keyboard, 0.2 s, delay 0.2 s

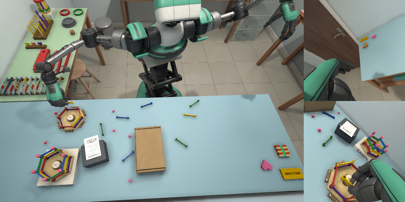R -492 790 426, 0 100 3, 25 3 -97, 0, tips 17 42 124, 21 57 123, 3 53 123, -12 51 119, -28 66 110. L 646 514 701, 0 100 -1, -37 1 93, 96, tips 15 12 123, 21 -106 124, 4 -106 125, -13 -107 122, -28 -104 102. Base. Camera 912, 1 88 48, 100 -1 0

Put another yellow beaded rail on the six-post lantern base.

B 0 -2 0.0
